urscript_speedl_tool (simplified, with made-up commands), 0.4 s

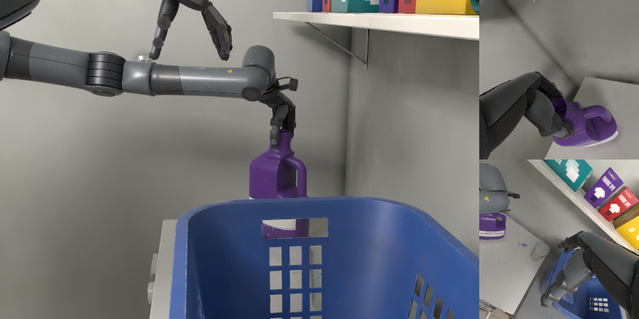R -87 70 977, 0 100 0, 100 0 8, 96, tips 17 -13 122, 29 106 124, 6 107 125, -18 107 121. L 107 316 1378, 1 100 0, -48 0 -88, 46, tips 17 -1 123, 25 -63 125, 6 -65 125, -14 -60 121. Camera 1428, 0 26 97, 100 1 0

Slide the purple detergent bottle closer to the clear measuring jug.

right: speedl(in_tool([0.000, 0.000, 0.000, 0.00, 0.00, 0.00]), a=5)
right: rq_move(0)
right: set_thumb([0.000, 0.000, 0.000])
right: set_index([0.000, 0.000, 0.000])
right: set_middle([0.000, 0.000, 0.000])
right: set_ring([0.000, 0.000, 0.000])
left: speedl(in_tool([0.000, 0.000, 0.000, 0.00, 0.00, 0.00]), a=5)
left: rq_move(184)
left: set_thumb([0.009, -0.104, -0.025])
left: set_index([-0.005, 0.058, -0.024])
left: set_middle([0.000, 0.034, -0.013])
left: set_ring([0.001, 0.004, 0.000])
